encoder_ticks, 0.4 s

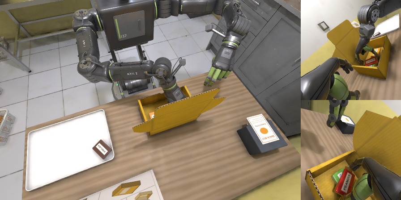R joints 89 7 -76 72 60 -75 41, 592 67 871, 0 0 -100, 92 40 0, 80, tips 15 -2 124, 24 93 125, 7 93 125, -10 43 56, -22 42 51. L joints 105 64 -90 97 111 -48 -15, 546 226 959, 22 -24 -95, -67 67 -32, 57, tips 15 -11 124, 24 -83 125, 7 -83 125, -10 -40 66, -21 -39 59. Torso joints 248. Base. Camera 791 -144 1447, -43 17 -89, 35 94 1
3055,2128,1188,2868,2728,1200,2518,80,15,-2,124,24,93,125,7,93,125,-10,43,56,-22,42,51,3241,2771,1022,3147,3315,1505,1875,57,15,-11,124,24,-83,125,7,-83,125,-10,-40,66,-21,-39,59,248,0,0,2048

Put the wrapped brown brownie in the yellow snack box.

3120,2168,1240,2907,2767,1103,2534,85,15,-4,124,24,96,125,7,97,125,-10,41,65,-21,39,58,3241,2770,1022,3147,3314,1505,1876,56,15,-11,124,24,-82,125,7,-82,125,-10,-40,66,-21,-39,59,248,0,0,2048
